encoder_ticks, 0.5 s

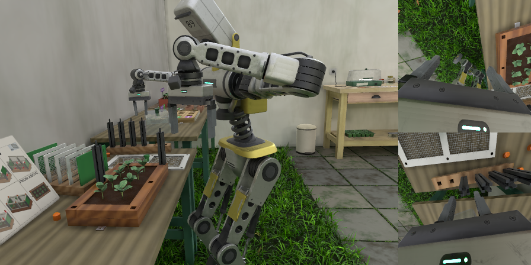R joints 92 102 -83 113 -87 97 -55, 292 -479 221, 0 0 -100, 92 -39 0, 43. L joints 116 79 -96 115 -77 106 -113, 350 361 292, 0 0 -100, 50 -87 0, 110. Torso joints 396. Base. Camera 627 1017 457, -40 -89 -23, -91 42 -5
3091,3207,1099,3338,1059,3157,1421,43,3362,2951,958,3355,1168,3250,762,110,396,0,0,2048

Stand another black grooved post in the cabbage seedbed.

3049,3209,1056,3347,1027,3080,1425,43,3362,2951,958,3355,1168,3250,762,110,396,0,0,2048
